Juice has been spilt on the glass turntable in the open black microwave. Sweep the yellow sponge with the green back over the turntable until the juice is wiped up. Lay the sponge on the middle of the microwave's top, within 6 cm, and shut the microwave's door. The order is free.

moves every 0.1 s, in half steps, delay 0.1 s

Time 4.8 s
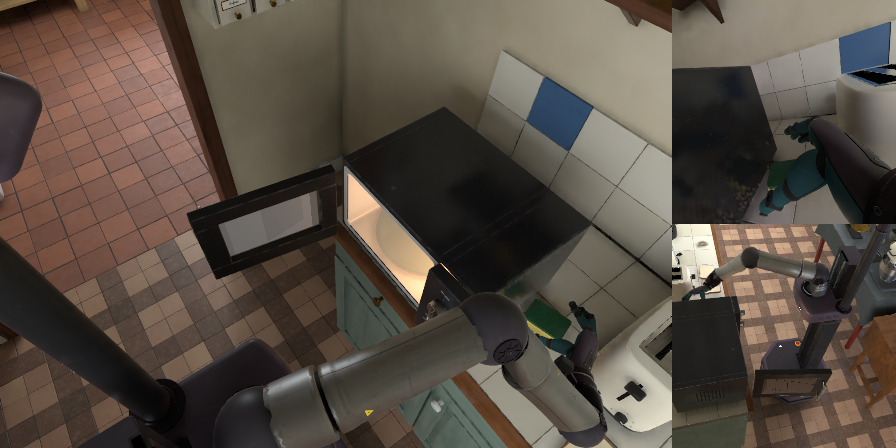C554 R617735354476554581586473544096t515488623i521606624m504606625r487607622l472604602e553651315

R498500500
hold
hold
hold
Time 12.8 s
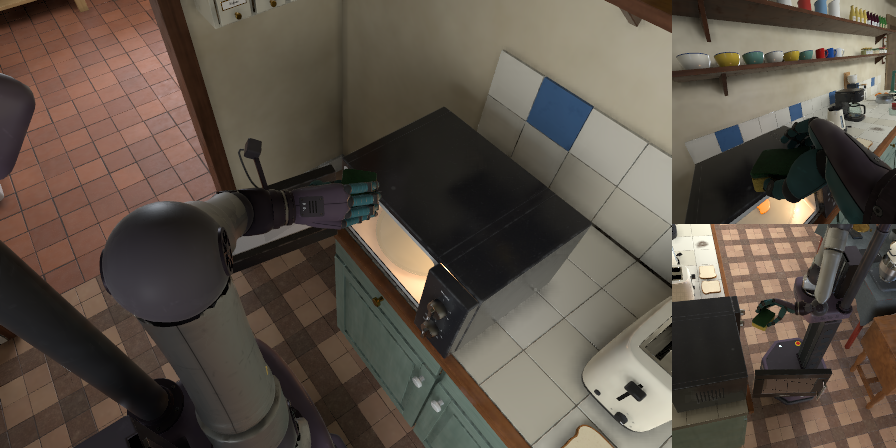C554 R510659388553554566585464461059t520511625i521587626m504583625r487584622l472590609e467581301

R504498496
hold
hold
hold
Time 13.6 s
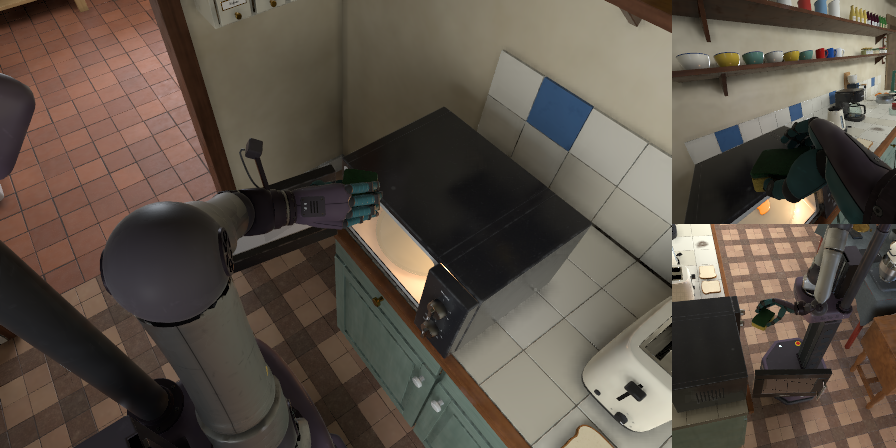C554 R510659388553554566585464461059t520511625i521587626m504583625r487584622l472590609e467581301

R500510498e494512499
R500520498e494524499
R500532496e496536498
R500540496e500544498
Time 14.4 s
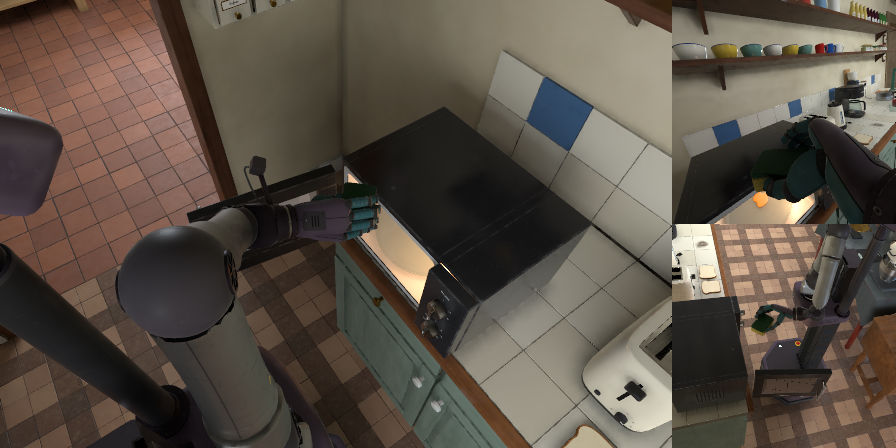C554 R510670388553554566585464461059t520511625i521587626m504583625r487584622l472590609e466591302

R500558498e500556502
R500556496e500556502
R500554496e500556500
R500554496e500556500
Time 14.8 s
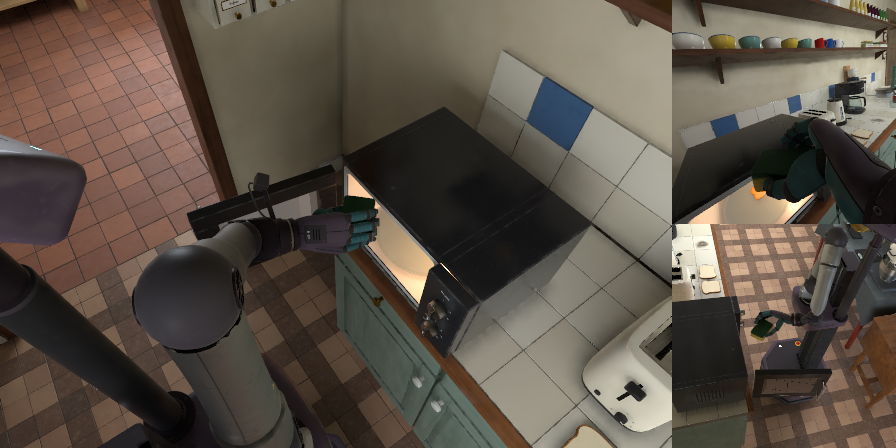C554 R510680388553554566585464461059t520511625i521587626m504583625r487584622l472590609e466600303

R500556498e500556502
R500554498e500556500
R500556498e498556502
R500554498e500556500
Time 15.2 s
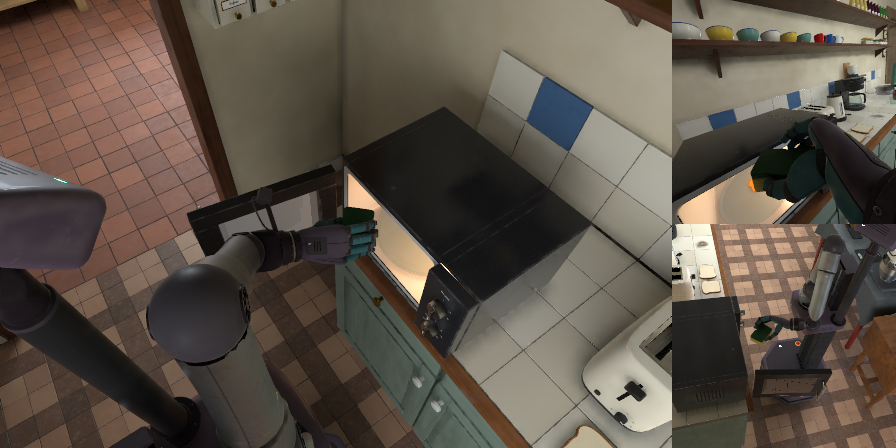C554 R510689388553554566585464461059t520511625i521587626m504583625r487584622l472590609e466609303

R500552498e500556498
R500554498e500556500
R502552496e500556498
R500556496e500556502
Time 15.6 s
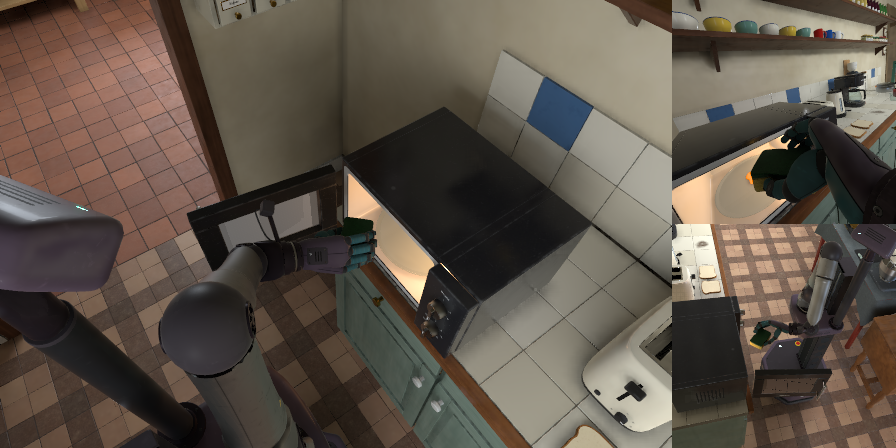C554 R510698388553554566585464461059t520511625i521587626m504583625r487584622l472589609e466618303

R500554498e500556500
R500554498e500556502
R500554498e500556502
R500552498e500554500
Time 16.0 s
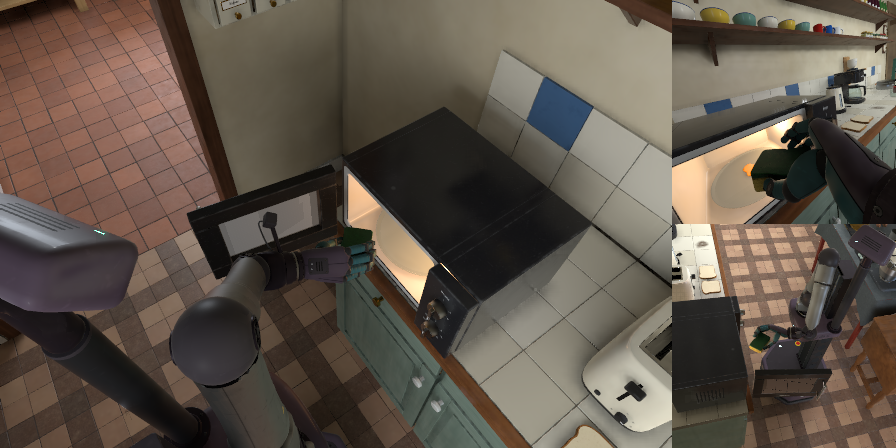C554 R510707388553554566585464461059t520511625i521587626m504583625r487584622l472590609e466627303

R500552498e500554500
R500552498e500554500
R500554498e500554500
R500554498e500556500
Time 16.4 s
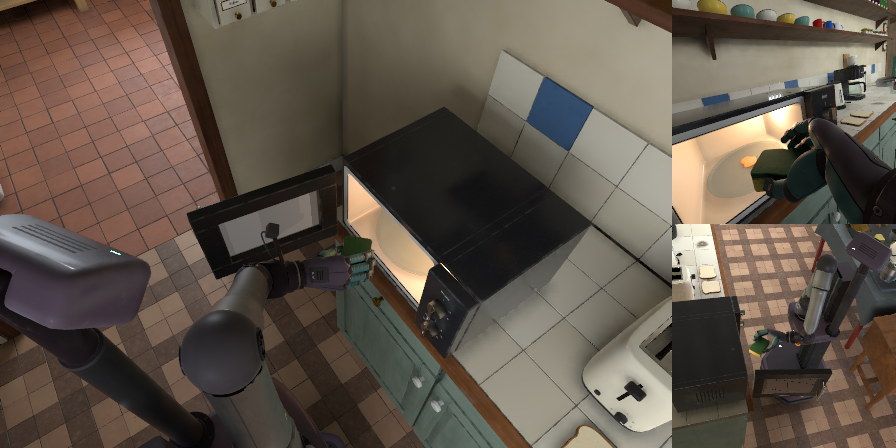C554 R510716388553554566585464461059t520511625i521587626m504583625r487584622l472590609e466636303

R500556496e500556500
R500554496e500556500
R500552498e500554500
R500550498e500554500
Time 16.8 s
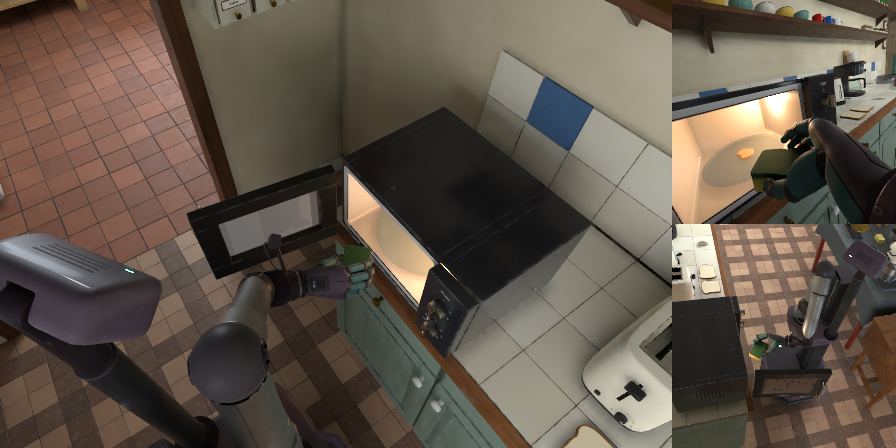C554 R510725387553554566585464461059t520511625i521587626m504583625r487584622l472590609e466645303

R502546498e500552496
R502538498e503550490
R500528498e503538490
R500516498
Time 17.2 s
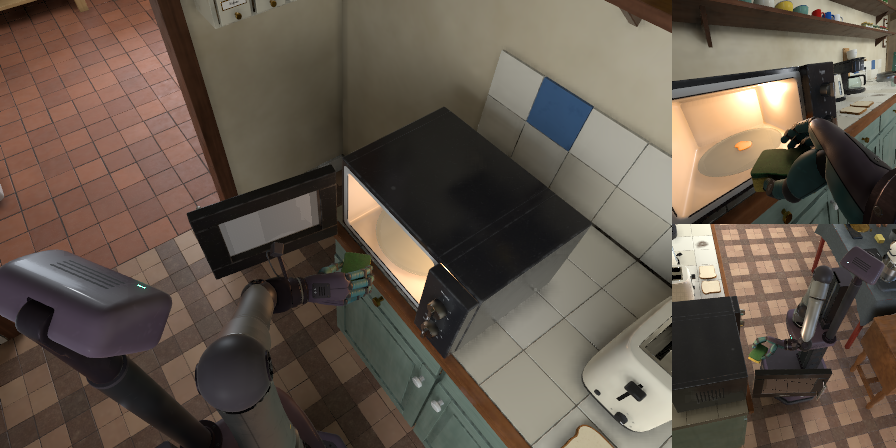C554 R510733387553554566585464461059t520511625i521587626m504583625r487584622l472589609e466654302

hold
hold
hold
R515502512500498500500
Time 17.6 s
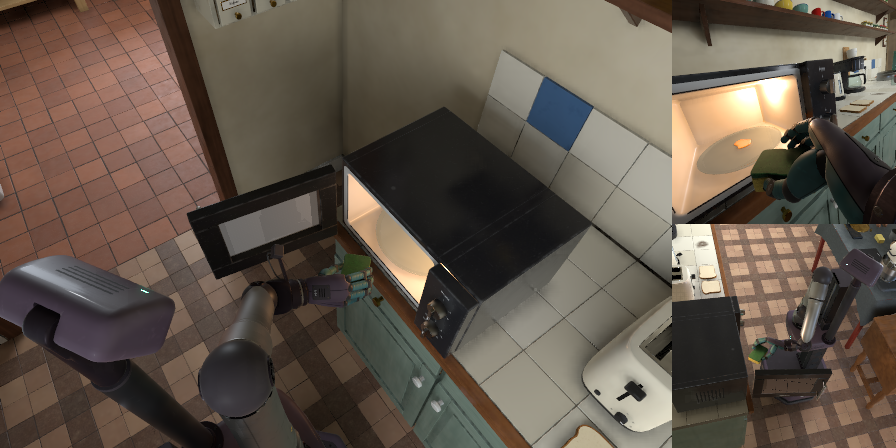C554 R510734387553554566585464461059t520511625i521587626m504583625r487584622l472590609e466656301

R531504527500494500500
R555506548500492500500
R570510562500490500500
R581510571502488500500
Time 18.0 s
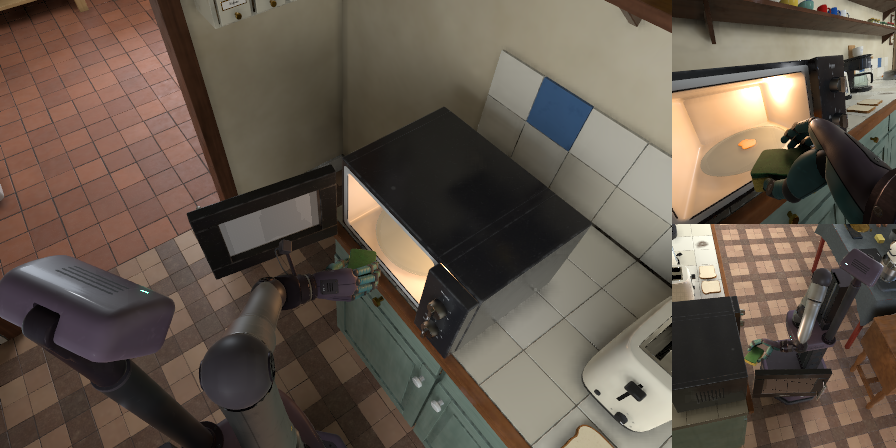C554 R515735393551554567586464464059t520511625i521587626m504583625r487584622l472589609e466657304

R585510575502486500500
R589510576502486500500
R589510574500488500500
R587510570500490498500
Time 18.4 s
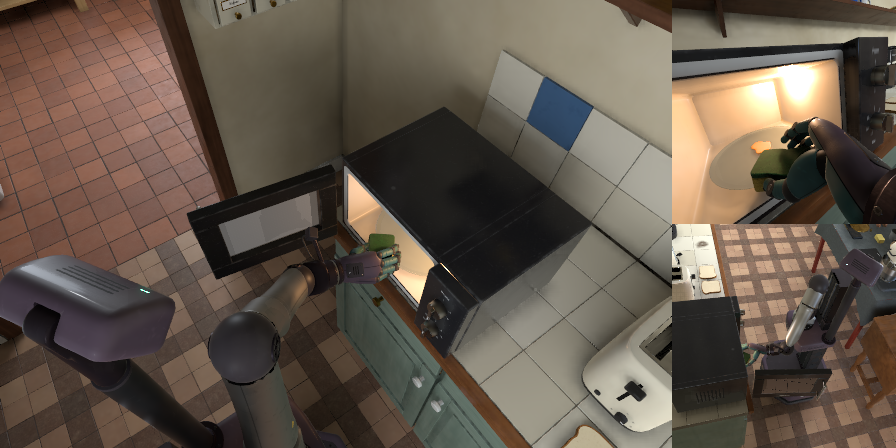C554 R529737406546554571589465470059t520511625i521587626m504583625r487584622l472589609e467659313

R586508565e511528568
R584508559
R583506553
R581506551
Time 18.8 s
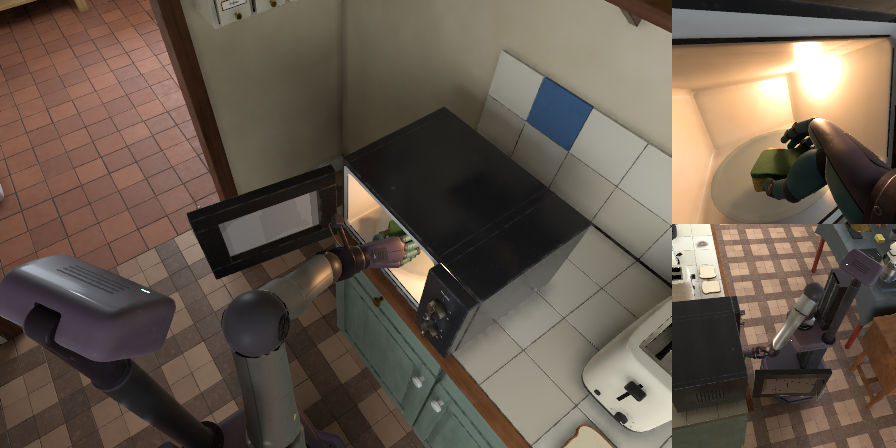C554 R543738417543553572589464473059t520511625i521587626m504583625r487584622l472589609e469664324

R578508546
R564514539
R547522529
R527518515
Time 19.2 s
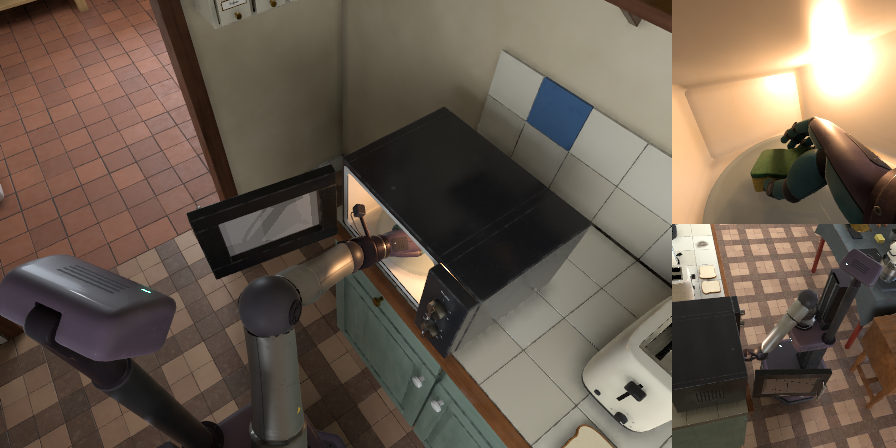C554 R555740425543553572589464473059t520511625i521587626m504583625r487584622l472590609e473669333

hold
hold
hold
hold
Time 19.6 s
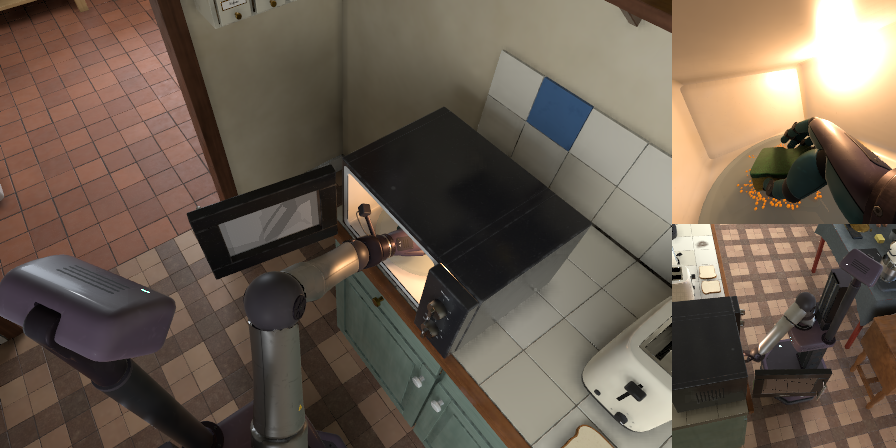C554 R557742426543553573589464473059t520511625i521587626m504583625r487583622l472590609e475671336

hold
R500500498
hold
hold
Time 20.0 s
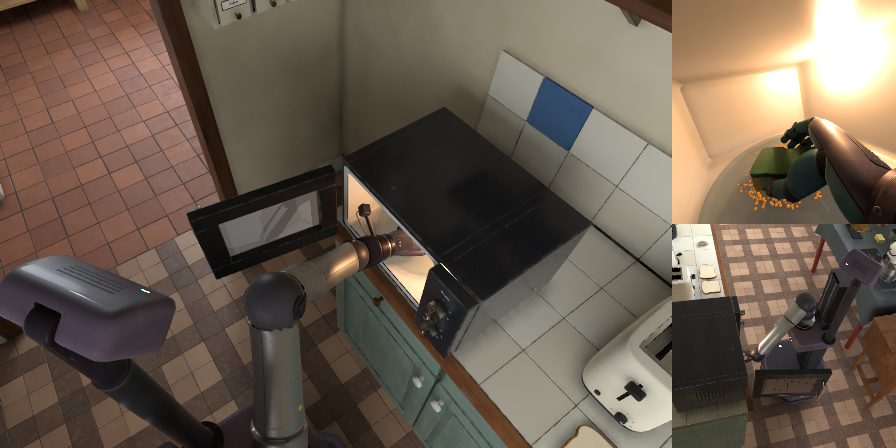C554 R557742426544553573589464473059t521511625i521587626m504583625r487583622l472590609e475671336

hold
hold
hold
hold
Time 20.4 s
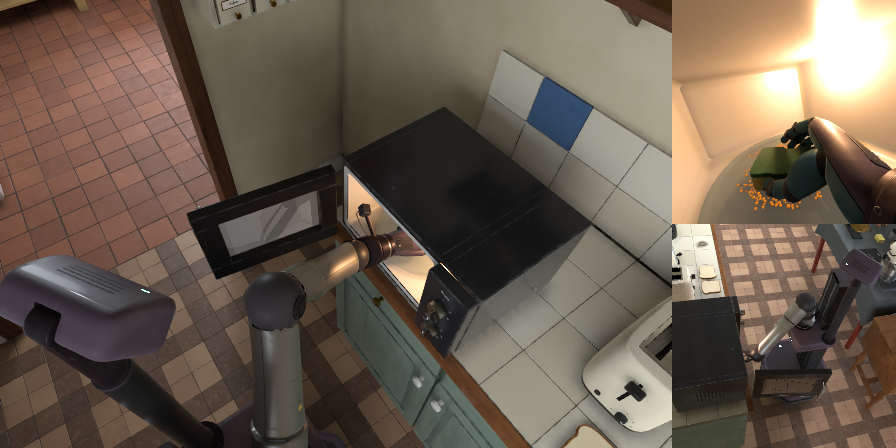C554 R557742426544553573589464473059t521511625i521587626m504583625r487583622l472590609e475671336

R487500505
R473500511
R445500524500492498500
R426500534498482498500
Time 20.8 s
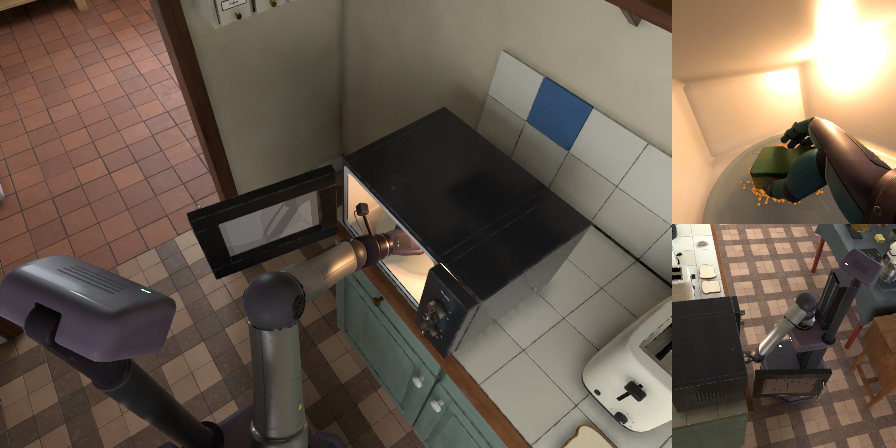C554 R555742427544553573589464473058t521511625i521587626m504583625r487584622l472590609e474671337

R422498536498480498500
R435498529500484500500
R462498516
R492498501
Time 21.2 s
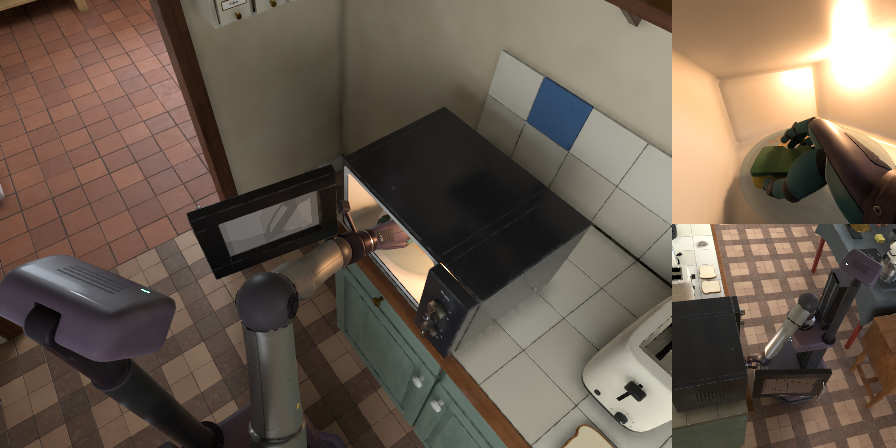C554 R543742433537553576591463482058t521511625i521587626m504583625r487584622l472590609e472671336

R530498483500504500500
R557500470500508500500e510504505
R577500474500510502500
R575500492
